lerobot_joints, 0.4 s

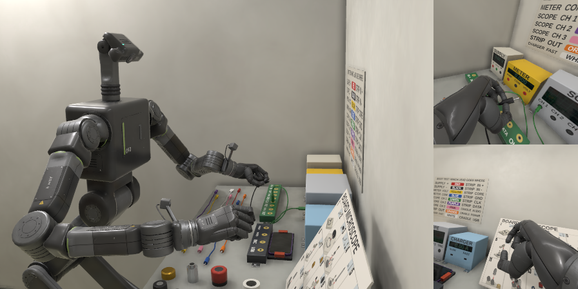R joints 13 53 -6 92 -47 26 129, 554 -336 938, 54 64 -54, 71 0 71, 9, tips 18 30 107, 18 64 108, 6 43 74, -10 41 66, -21 39 59. L joints 22 34 -41 122 -22 -91 128, 504 226 866, 75 -19 -63, -32 -94 -9, 0, tips 17 -36 106, 19 -57 107, 7 -45 62, -10 -43 56, -22 -42 51. Torso joints 264. Base. Camera 755 -1207 1339, -29 94 -21, 96 28 -5
{"right_j1.pos": 12.5, "right_j2.pos": 53.4, "right_j3.pos": -6.4, "right_j4.pos": 92.1, "right_j5.pos": -47.4, "right_j6.pos": 25.8, "right_j7.pos": 129.2, "right_grip.pos": 9, "right_thumb_x.pos": 17.6, "right_thumb_y.pos": 29.9, "right_thumb_z.pos": 106.7, "right_index_x.pos": 17.8, "right_index_y.pos": 64.0, "right_index_z.pos": 107.9, "right_middle_x.pos": 6.4, "right_middle_y.pos": 43.4, "right_middle_z.pos": 74.0, "right_ring_x.pos": -9.7, "right_ring_y.pos": 40.6, "right_ring_z.pos": 65.7, "right_little_x.pos": -21.3, "right_little_y.pos": 38.6, "right_little_z.pos": 59.3, "left_j1.pos": 22.2, "left_j2.pos": 33.7, "left_j3.pos": -40.6, "left_j4.pos": 122.2, "left_j5.pos": -21.9, "left_j6.pos": -90.8, "left_j7.pos": 127.8, "left_grip.pos": 0, "left_thumb_x.pos": 16.9, "left_thumb_y.pos": -35.8, "left_thumb_z.pos": 105.8, "left_index_x.pos": 18.8, "left_index_y.pos": -56.5, "left_index_z.pos": 107.0, "left_middle_x.pos": 6.6, "left_middle_y.pos": -45.2, "left_middle_z.pos": 62.1, "left_ring_x.pos": -10.1, "left_ring_y.pos": -42.9, "left_ring_z.pos": 55.5, "left_little_x.pos": -21.8, "left_little_y.pos": -42.0, "left_little_z.pos": 50.7, "t1.pos": 264.1, "forward.pos": 0.0, "left.pos": 0.0, "turn_left.pos": 0.0}

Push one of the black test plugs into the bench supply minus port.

{"right_j1.pos": 12.5, "right_j2.pos": 53.4, "right_j3.pos": -6.4, "right_j4.pos": 92.1, "right_j5.pos": -47.4, "right_j6.pos": 25.8, "right_j7.pos": 129.2, "right_grip.pos": 9, "right_thumb_x.pos": 17.6, "right_thumb_y.pos": 29.9, "right_thumb_z.pos": 106.7, "right_index_x.pos": 17.7, "right_index_y.pos": 64.0, "right_index_z.pos": 107.9, "right_middle_x.pos": 6.3, "right_middle_y.pos": 43.7, "right_middle_z.pos": 73.8, "right_ring_x.pos": -9.8, "right_ring_y.pos": 40.6, "right_ring_z.pos": 65.8, "right_little_x.pos": -20.7, "right_little_y.pos": 38.8, "right_little_z.pos": 58.5, "left_j1.pos": 22.3, "left_j2.pos": 32.0, "left_j3.pos": -33.6, "left_j4.pos": 116.2, "left_j5.pos": -23.3, "left_j6.pos": -97.3, "left_j7.pos": 133.8, "left_grip.pos": 0, "left_thumb_x.pos": 17.9, "left_thumb_y.pos": -42.9, "left_thumb_z.pos": 102.7, "left_index_x.pos": 20.6, "left_index_y.pos": -49.5, "left_index_z.pos": 103.0, "left_middle_x.pos": 6.7, "left_middle_y.pos": -44.8, "left_middle_z.pos": 62.4, "left_ring_x.pos": -10.1, "left_ring_y.pos": -42.8, "left_ring_z.pos": 55.7, "left_little_x.pos": -21.2, "left_little_y.pos": -41.6, "left_little_z.pos": 50.9, "t1.pos": 264.3, "forward.pos": 0.0, "left.pos": 0.0, "turn_left.pos": 0.0}
